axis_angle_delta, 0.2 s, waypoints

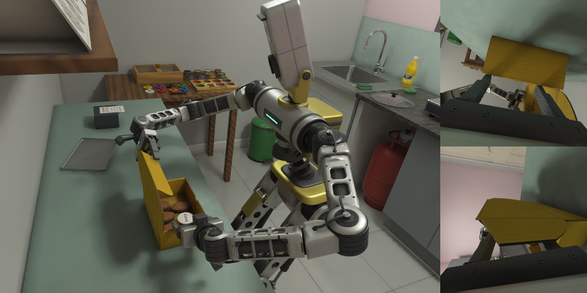R 513 -39 157, -1 97 -23, 31 -22 -93, 70. L 446 175 84, 1 -90 -44, 100 1 0, 86. Base. Camera 672 839 742, -36 -79 -49, -93 37 7

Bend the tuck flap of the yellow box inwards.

right position: -0.1 -4.1 1.0; rotation: -0.16 -0.96 0.22 4.3; gripper: 7.0
left position: -0.1 0.3 -1.3; rotation: 0.99 -0.08 -0.10 1.9; gripper: 8.6
base: 0.0 0.0 0.0
